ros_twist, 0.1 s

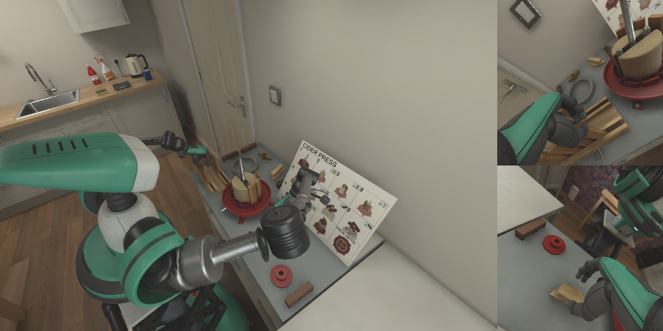R 464 -254 75, 0 0 -100, -98 19 0, 44, tips 15 18 124, 24 76 125, 6 76 125, -10 40 66, -21 38 59. L 432 240 144, 3 -1 -100, -97 23 -3, 9, tips 18 -39 122, 24 -62 125, 6 -62 125, -10 -40 65, -21 -39 58. Base. Camera 59 -579 831, 48 60 -64, 72 -69 -11

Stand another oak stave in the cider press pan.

right_twist: {linear: {x: 0.000, y: 0.000, z: 0.000}, angular: {x: 0.00, y: 0.00, z: 0.00}}
right_gripper: {position: 0.044}
right_thumb: {thumb_x: 0.000, thumb_y: 0.000, thumb_z: 0.000}
right_index: {index_x: 0.000, index_y: 0.000, index_z: 0.000}
right_middle: {middle_x: 0.000, middle_y: 0.000, middle_z: 0.000}
right_ring: {ring_x: 0.000, ring_y: 0.000, ring_z: 0.000}
right_little: {little_x: 0.000, little_y: 0.000, little_z: 0.000}
left_twist: {linear: {x: 0.000, y: 0.000, z: 0.000}, angular: {x: 0.00, y: 0.00, z: 0.00}}
left_gripper: {position: 0.027}
left_thumb: {thumb_x: -0.015, thumb_y: 0.021, thumb_z: 0.002}
left_index: {index_x: 0.000, index_y: 0.000, index_z: 0.000}
left_middle: {middle_x: 0.000, middle_y: 0.000, middle_z: 0.000}
left_ring: {ring_x: 0.001, ring_y: 0.000, ring_z: 0.014}
left_little: {little_x: 0.000, little_y: 0.000, little_z: 0.000}
cmd_vel: {linear: {x: 0.000, y: 0.000}, angular: {z: 0.00}}
